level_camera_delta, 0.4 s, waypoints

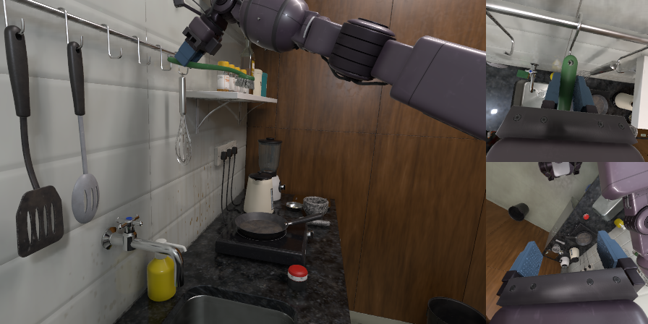R 501 -308 627, 0 100 0, -87 0 -50, 94. L -156 -112 791, -65 74 18, 27 0 96, 24. Camera 568, 1 20 98, 100 -4 0

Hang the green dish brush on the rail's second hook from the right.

R500500500500500500500 L499510500500500500476
